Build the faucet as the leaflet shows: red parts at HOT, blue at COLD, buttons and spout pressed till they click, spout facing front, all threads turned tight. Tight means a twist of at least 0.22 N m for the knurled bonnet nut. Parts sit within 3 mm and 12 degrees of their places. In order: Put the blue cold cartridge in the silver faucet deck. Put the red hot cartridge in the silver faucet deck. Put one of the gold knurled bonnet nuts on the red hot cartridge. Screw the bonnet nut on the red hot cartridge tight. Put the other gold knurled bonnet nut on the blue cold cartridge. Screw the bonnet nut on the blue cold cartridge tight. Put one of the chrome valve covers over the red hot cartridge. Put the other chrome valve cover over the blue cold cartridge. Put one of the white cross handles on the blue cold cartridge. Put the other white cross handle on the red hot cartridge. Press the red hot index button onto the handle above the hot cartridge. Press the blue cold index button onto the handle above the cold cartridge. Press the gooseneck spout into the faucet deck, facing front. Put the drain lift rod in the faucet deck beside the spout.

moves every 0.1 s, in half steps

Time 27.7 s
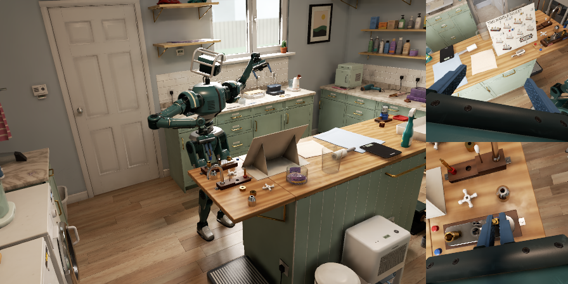C523 R481702686523584452410500456010e395651714 L594611850519557420406535503110e553643923

R476518520
R491514509
hold
hold
R500500500
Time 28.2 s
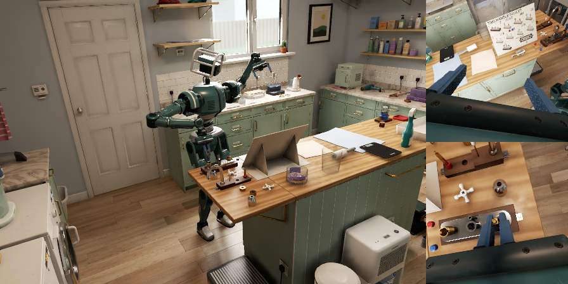C523 R480704688523585452410500456010e392649716 L594611850519557420406535503110e553643923

R500502498
R500514498
R500524498
R500530498
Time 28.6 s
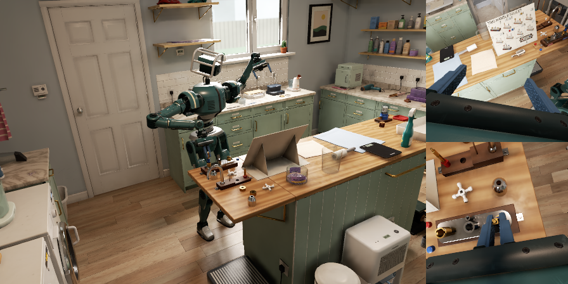C523 R480708687523585452410500456010e393650716 L594611850519557420406535503110e553643923

R500532498
R500532500
R500528500
R500516500
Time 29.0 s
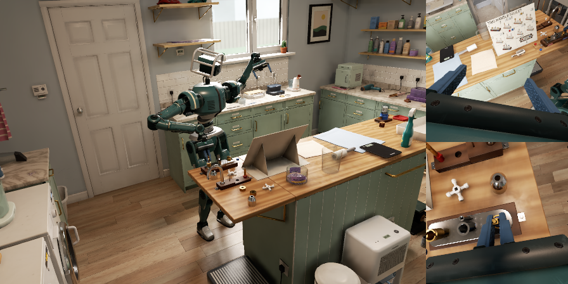C523 R480714687523585452410500456010e393652716 L594611850519557420406535503110e553643923

hold
hold
R500504500502500500522
hold
R500502500500500500500
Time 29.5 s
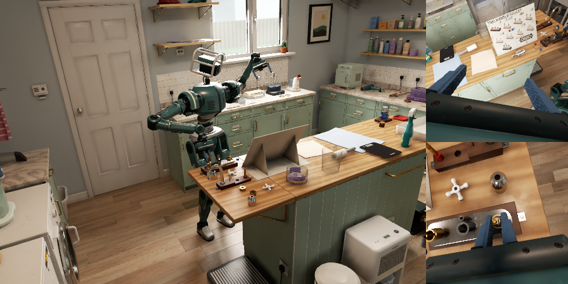C523 R480715687523585453410500456020e393653716 L594611850519557420406535503110e553643923

hold
hold
hold
hold
hold
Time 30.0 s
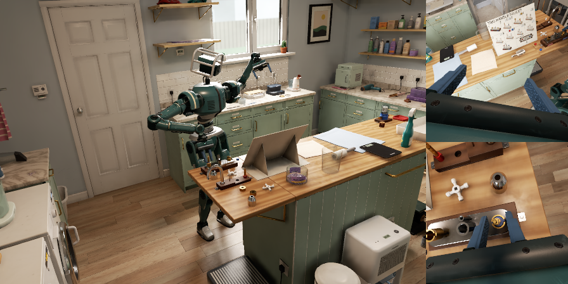C523 R480714687523585452410500456032e393653716 L594611850519557420406535503110e553643923

R500482500
R502460500
R508438503500496500500
R519426508500490500500
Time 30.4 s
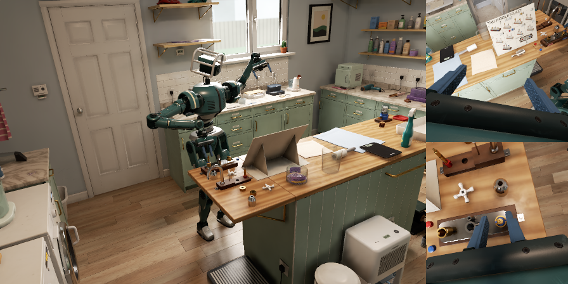C523 R481704687524585453411500454032e393650716 L594611850519557420406535503110e553643923

R539430517500480500500
R556444525502472500500
R568466530502468500500e543520472
R569488532502466500500
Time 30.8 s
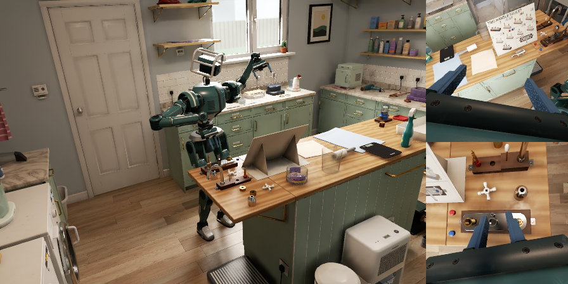C523 R493694693533585459422500437032e398652712 L594611850519557420406535503110e553643923

R569512534500464502500
R565530534500466502500
R554550527500472500500
R538560519502480498500
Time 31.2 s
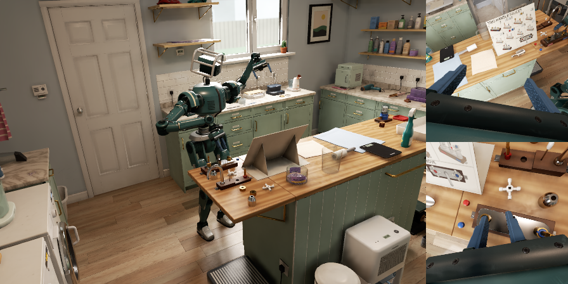C523 R505700699540586467437499422032e409660707 L594611850519557420406535503110e553643923

R521554512502488498500
R509538507500494500500
R504520502
hold
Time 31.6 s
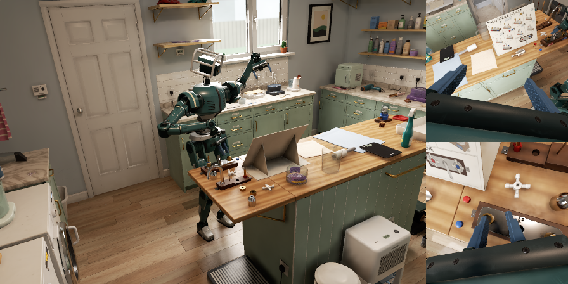C523 R508709700542586470442500418032e410664708 L594611850519557420406535503110e553643923

hold
hold
B500499502
B499495506
R500500500 B498490512
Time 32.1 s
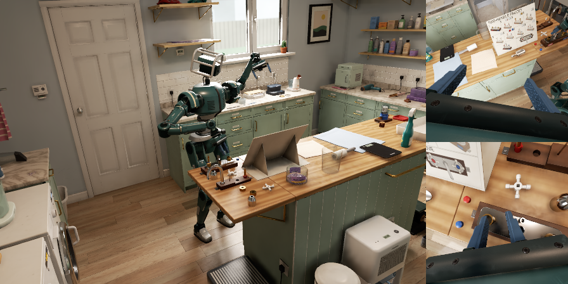C523 R509709700542586471443500418032e410664707 L593611851520557420406535502110e552643923

B496486518
B496481525
B495477530
B494473535
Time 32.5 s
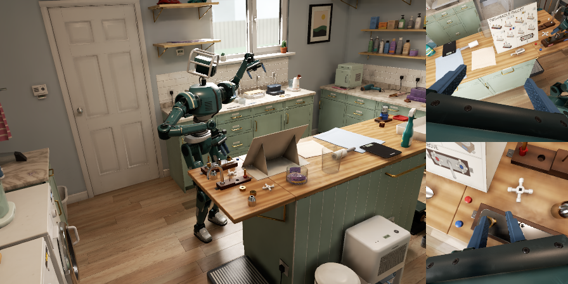C523 R510709699544586473449500414032e412664699 L584611855525557421406535496110e538643924

B494470539
B494467543
B493464546
B493463548
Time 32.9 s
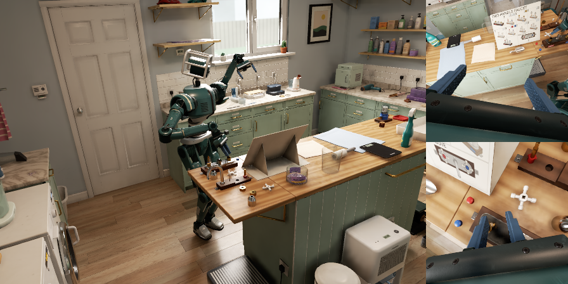C523 R513709696547586480461500408032e416664684 L564611861536557426408535482110e512643924

B493462549
B493462549
B492463548
B493464547
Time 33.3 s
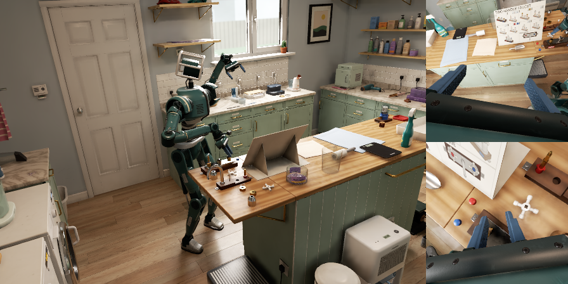C523 R517709694550586487475500403032e422664668 L543611865546557432412535469110e482643919

B493466545
B494468541
B494472537
B495475533
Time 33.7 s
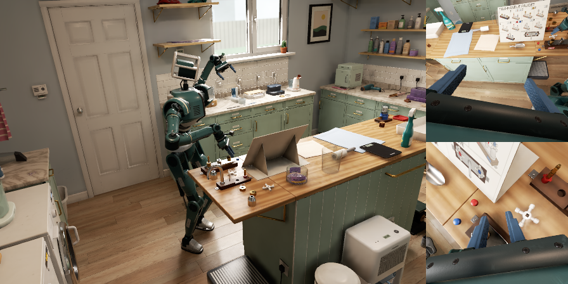C523 R520709693551586493486500401032e430664655 L527611865554557437416535460110e458643912

B496479528
B496483522
B497488515
B498493509
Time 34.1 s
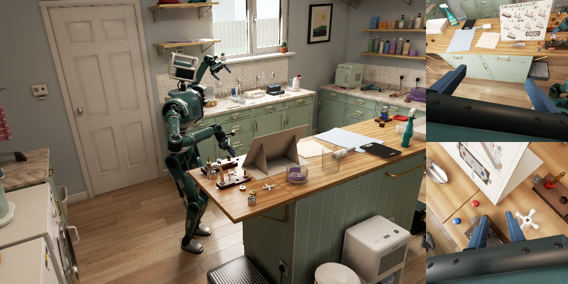C523 R522709692551586496493500400032e435664648 L517611865558557441419535454110e445643906

hold
hold
hold
hold
hold
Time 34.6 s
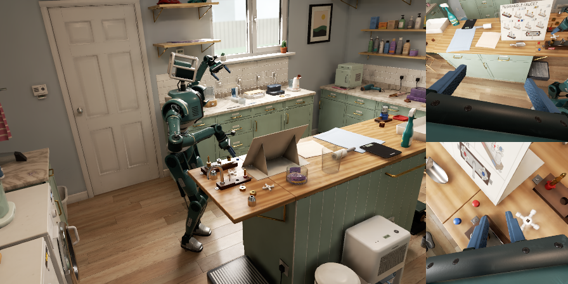C523 R522709693551586496493500400032e435664648 L517611865558557442419535454110e444643906

R508492481500492500500
R518486459500484500500
R530484434500476500500
R538490415500470500500
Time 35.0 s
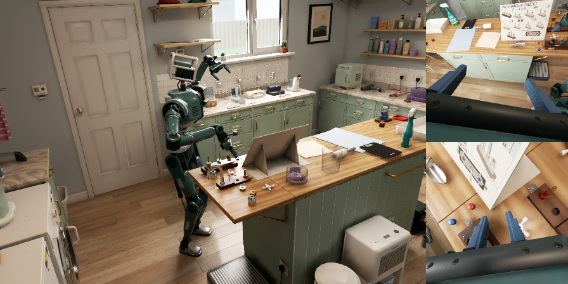C523 R526707685551586502504500400032e432660646 L517611865558557442419535454110e444643906

R541496403500466500500
R541502401500464502500
R538510407500464500500
R535518419498468500500
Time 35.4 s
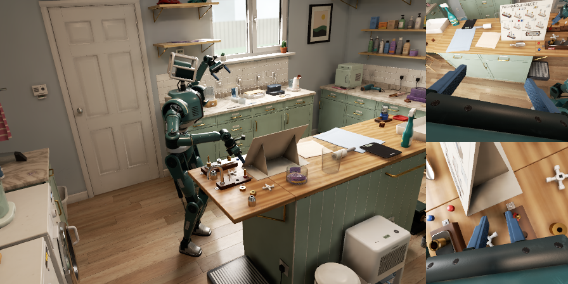C523 R534707664548586516530501405032e433658646 L517611865558557442419535454110e444643906

R526522438498476500500
R515522461498484500500
R508514483
hold
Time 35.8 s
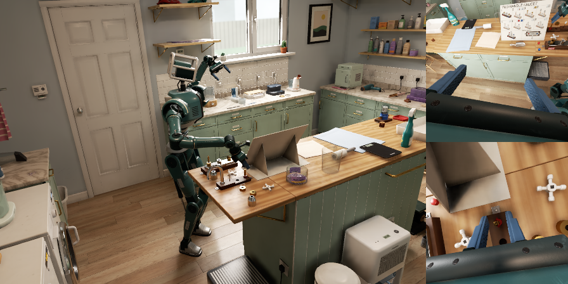C523 R538711655545587521542500409032e438661647 L517611865558557442419535454110e444643906

R500500498
hold
R498502500500500500500
R493514505500498500500
R487528509500494500500
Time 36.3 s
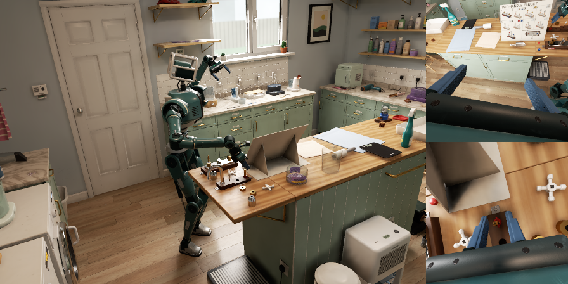C523 R537712655545587521542500409032e437661647 L517611865558557442419535454110e444643906

R489542507
R496548502
R500542500
R500530500
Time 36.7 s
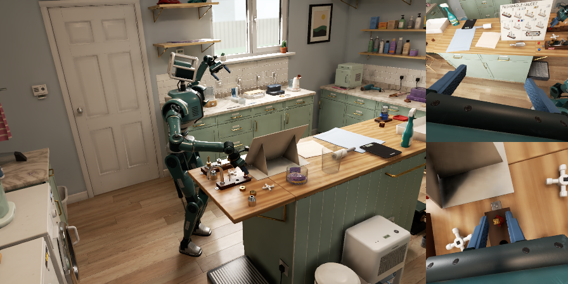C523 R536721656545587522544500410032e437664648 L517611865558557442419535454110e444643906

R500516502
hold
hold
R500500500500500500468
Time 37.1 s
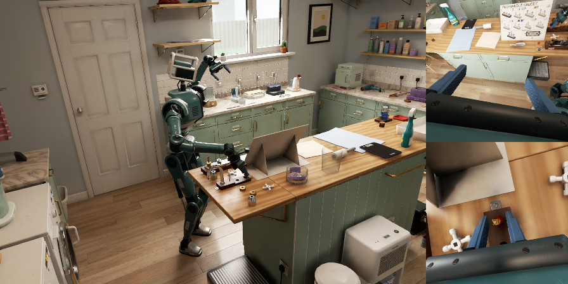C523 R536724656545587522544500410032e437665648 L517611865558557442419535454110e444643906

hold
hold
hold
hold
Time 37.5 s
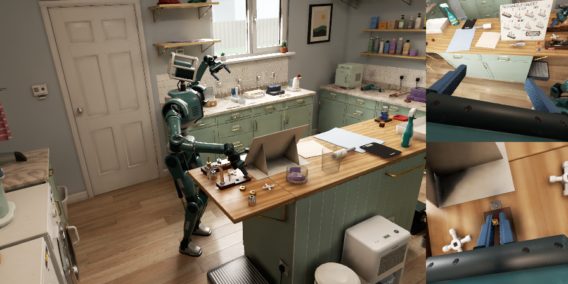C523 R536724656545587522544500410011e437665648 L517611865558557442419535454110e444643906

hold
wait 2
R500480502
R497460510
R487446531
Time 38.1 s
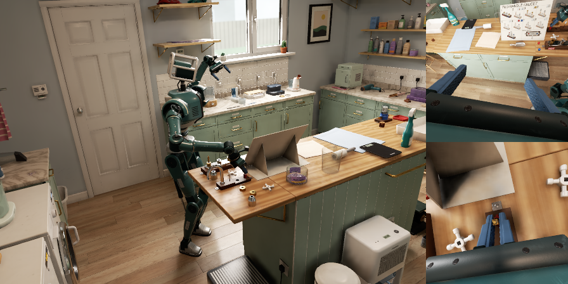C523 R536719657545587522544500410010e436663647 L517611865558557442419535454110e444643906

R477440552
R470438570
R465442583502500500500
R460454591
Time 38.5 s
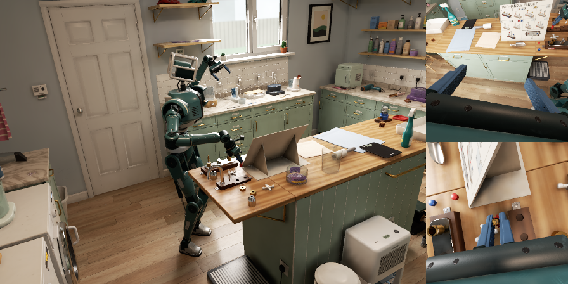C523 R530707671545587521544499410010e431658646 L517611865558557442419535454110e444643906

R457468597
R457482601
R457494601
R459498595502500502500
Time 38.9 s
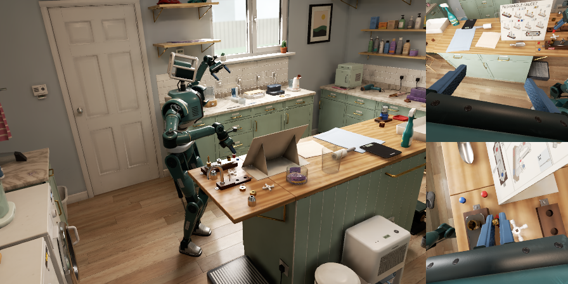C523 R521702692546586521544499410010e429657645 L517611865558557442419535454110e444643906

R462502585
R475510560e518508504
R485516535
R495512516
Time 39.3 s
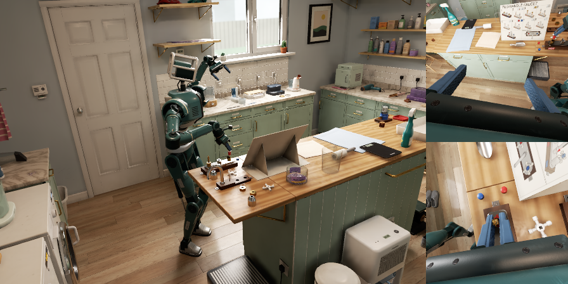C523 R515704705545587522543500410010e432659646 L517611865558557442419535454110e444643906

hold
hold
hold
R496512498
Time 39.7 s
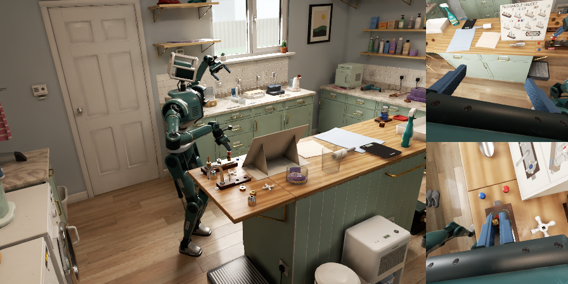C523 R515705706545587522544500410010e432660646 L517611865558557442419535454110e444643906

R494526497
R496532500
R500532500
R500532500
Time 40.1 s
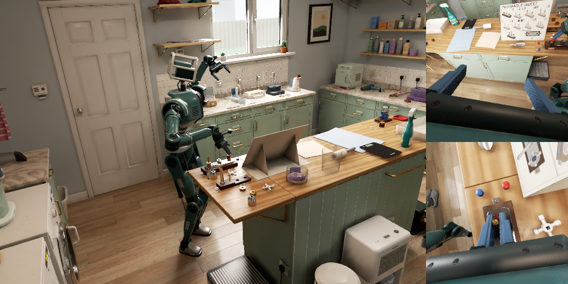C523 R514712706545587522544500410010e431662646 L517611865558557442419535454110e444643906

R500528500
R500516500
R500506500
hold
R500504500500500500500
hold
